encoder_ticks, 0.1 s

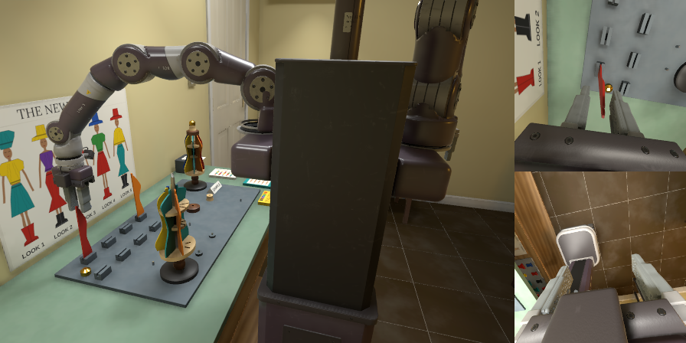R joints 21 -5 46 115 0 25 -21, 303 -279 351, 0 0 -100, 0 -100 0, 94. L joints 104 70 9 57 0 44 77, -69 696 198, 0 -1 -100, 2 -100 1, 32. Torso joints 884. Base. Camera -712 -6 621, 90 24 -35, 26 -96 2
2283,1987,2569,3352,2050,2334,1812,94,3233,2848,2155,2694,2046,2546,2925,32,884,0,0,2048

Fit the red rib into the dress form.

2283,1984,2578,3346,2049,2333,1811,94,3233,2873,2135,2697,2046,2539,2925,0,886,0,0,2048
